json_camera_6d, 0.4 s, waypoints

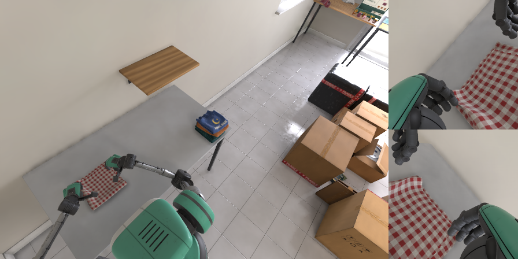R -464 233 1161, -21 54 81, -91 -41 4, 39, tips 15 20 124, 21 74 126, 4 74 125, -13 75 122, -27 77 110. L -596 338 1062, -16 50 85, 44 81 -39, 41, tips 15 -19 124, 21 -75 125, 4 -75 125, -13 -75 122, -28 -77 109. Base. Camera 1225, 11 -58 -80
{"right": {"position": [-0.464, 0.233, 1.161], "rotation": [-0.359, 0.732, -0.579, -0.909, -0.415, 0.040], "gripper": 0.039, "thumb": [0.015, 0.020, 0.124], "index": [0.021, 0.074, 0.126], "middle": [0.004, 0.074, 0.125], "ring": [-0.013, 0.075, 0.122], "little": [-0.027, 0.077, 0.110]}, "left": {"position": [-0.596, 0.338, 1.062], "rotation": [0.881, -0.315, 0.354, 0.445, 0.806, -0.390], "gripper": 0.041, "thumb": [0.015, -0.019, 0.124], "index": [0.021, -0.075, 0.125], "middle": [0.004, -0.075, 0.125], "ring": [-0.013, -0.075, 0.122], "little": [-0.028, -0.077, 0.109]}, "base": [0.000, 0.000, 0.000]}

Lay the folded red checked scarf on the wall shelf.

{"right": {"position": [-0.427, 0.285, 1.165], "rotation": [-0.342, 0.735, -0.586, -0.915, -0.404, 0.027], "gripper": 0.045, "thumb": [0.015, 0.016, 0.124], "index": [0.021, 0.077, 0.126], "middle": [0.004, 0.077, 0.125], "ring": [-0.013, 0.078, 0.122], "little": [-0.027, 0.079, 0.110]}, "left": {"position": [-0.559, 0.390, 1.066], "rotation": [0.892, -0.298, 0.339, 0.423, 0.815, -0.397], "gripper": 0.045, "thumb": [0.015, -0.016, 0.124], "index": [0.021, -0.077, 0.125], "middle": [0.004, -0.078, 0.125], "ring": [-0.013, -0.077, 0.122], "little": [-0.028, -0.079, 0.109]}, "base": [0.001, 0.000, 0.000]}
